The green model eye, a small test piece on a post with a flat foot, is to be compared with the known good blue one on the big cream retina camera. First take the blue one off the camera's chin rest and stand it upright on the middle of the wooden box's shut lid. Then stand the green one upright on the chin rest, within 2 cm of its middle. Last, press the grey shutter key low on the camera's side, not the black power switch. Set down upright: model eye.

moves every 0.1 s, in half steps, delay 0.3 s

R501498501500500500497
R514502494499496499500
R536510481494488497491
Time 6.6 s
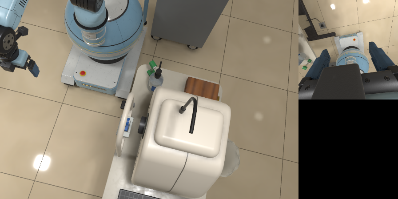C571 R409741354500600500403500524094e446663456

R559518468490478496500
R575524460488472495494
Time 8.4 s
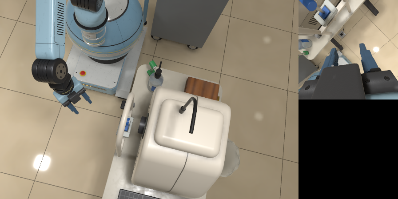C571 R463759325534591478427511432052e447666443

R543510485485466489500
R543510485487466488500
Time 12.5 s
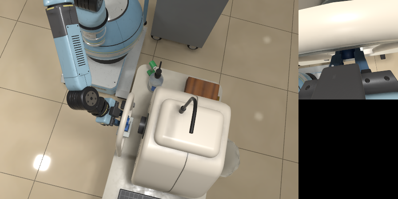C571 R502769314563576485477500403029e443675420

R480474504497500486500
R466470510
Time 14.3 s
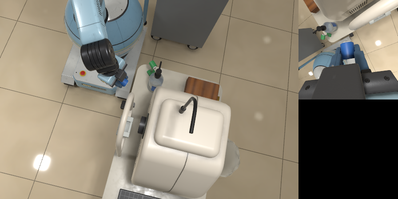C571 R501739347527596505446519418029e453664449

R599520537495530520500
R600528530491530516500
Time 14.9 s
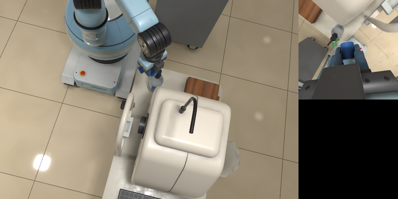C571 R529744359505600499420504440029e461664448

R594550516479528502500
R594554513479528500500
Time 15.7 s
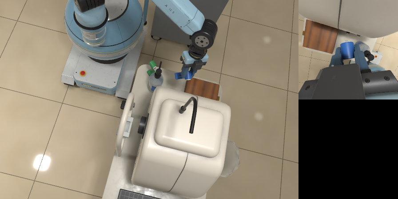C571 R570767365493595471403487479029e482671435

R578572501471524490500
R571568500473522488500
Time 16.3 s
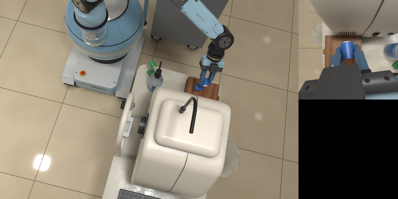C571 R594788366491585448400494507029e509683432

hold
hold
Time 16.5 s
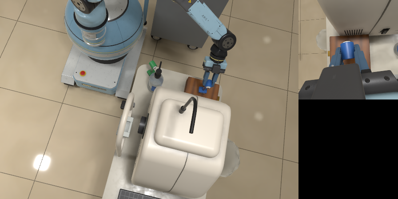C571 R600795366491580441401499514029e516687432

hold
hold
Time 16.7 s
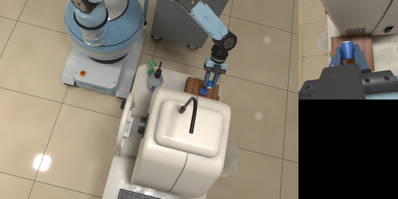C571 R601797366491579439401500515029e519689433

hold
R500516500
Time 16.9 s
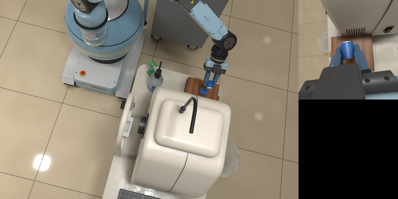C571 R601796366491579440401500515029e519688433

R500532500
R499534501
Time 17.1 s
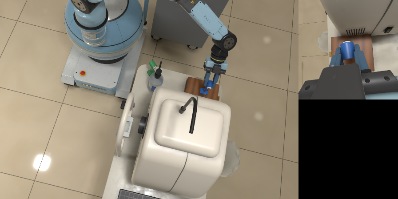C571 R601796366491579440401500515029e519688433

R499524501500500500519
R500514500
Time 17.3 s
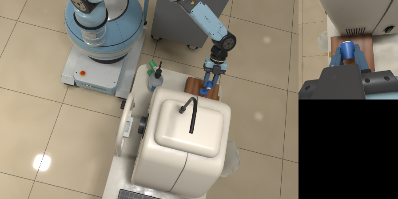C571 R601799365491579440401500515029e520689433

R500502500
hold
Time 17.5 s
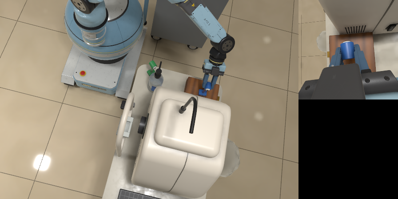C571 R601802366491579440401500515029e521690432

hold
hold
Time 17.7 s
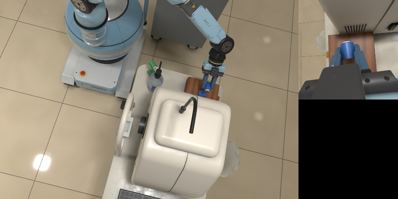C571 R601804365491579440401500515029e522691432

hold
hold
hold
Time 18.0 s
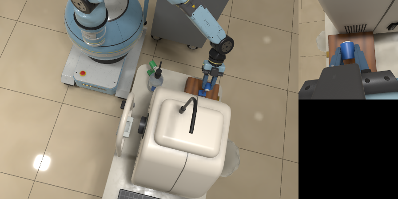C571 R601804365491579440401500515029e522691432

hold
hold
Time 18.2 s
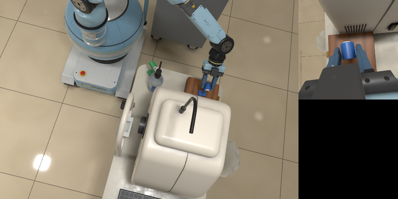C571 R601804366491579440401500515041e522691432

hold
R502478515
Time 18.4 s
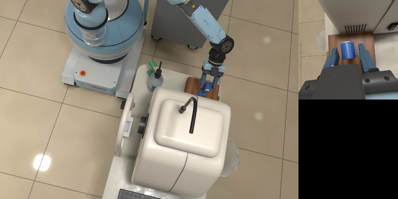C571 R601804365491579440401500515048e522691432

R500458533499500499497
R484458553497502500500
R460480567496504502500
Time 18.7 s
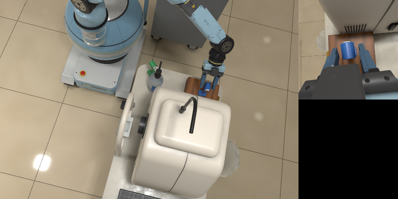C571 R601804365491579440401500515048e522691432

R442508572493504502496
R429532568492506503496
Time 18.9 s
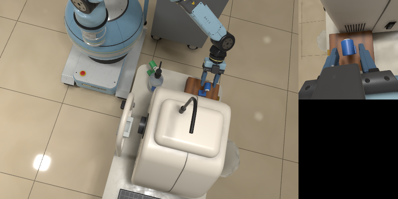C571 R601799369491579439401501515048e520689434

R424544566492506506500e491486527
R421542566492506506497
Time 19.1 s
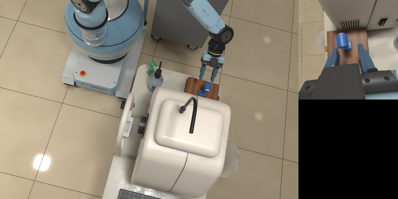C571 R597797376490578438401500516045e518685439

R418540566493506507500
R418538569495506509500
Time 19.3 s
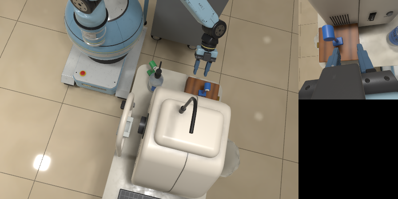C571 R590801383489576436402500518041e516683443

R416538565493506507500
R415536563493504507496
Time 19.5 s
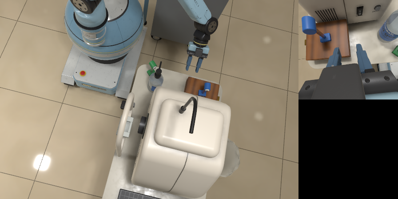C571 R581806390486574434402499520038e515681446

R415536563493502505500
R416534559492502500500
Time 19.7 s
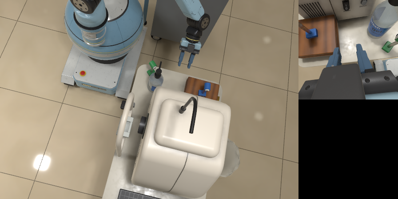C571 R573810397482572433402496521038e515680449

R420532554490500496500
R427528550490498496500
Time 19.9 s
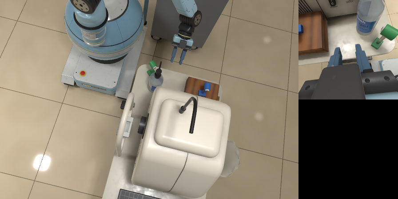C571 R566813402480570431403495523034e515680452

R444522538493496496500
R460516526496498496500
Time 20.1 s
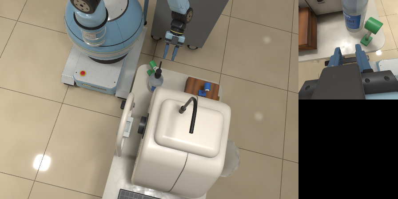C571 R555818410479567429403495523034e516680455

R479508514
hold
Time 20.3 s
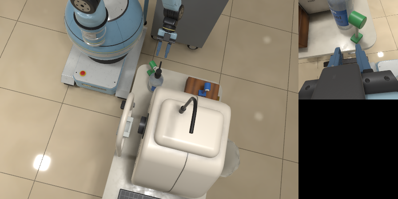C571 R547821416481564426403498523034e517680458

R500498500
hold
